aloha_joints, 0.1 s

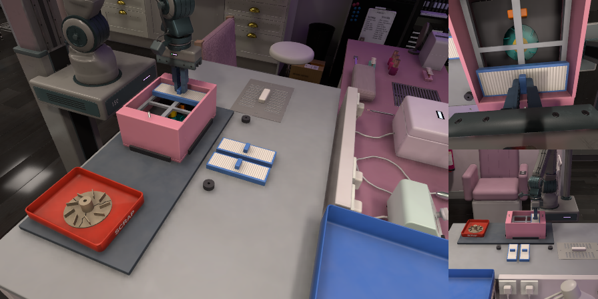R joints -11 13 -28 121 9 48 -112, 445 -98 982, 0 0 -100, -100 1 0, 11. Torso joints 498. Base. Camera 803 -760 1399, -24 72 -65, 94 35 5
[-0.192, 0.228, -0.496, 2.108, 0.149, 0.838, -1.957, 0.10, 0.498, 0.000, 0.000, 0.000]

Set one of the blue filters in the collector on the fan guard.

[-0.191, 0.230, -0.495, 2.109, 0.150, 0.836, -1.959, 0.26, 0.498, 0.000, 0.000, 0.000]
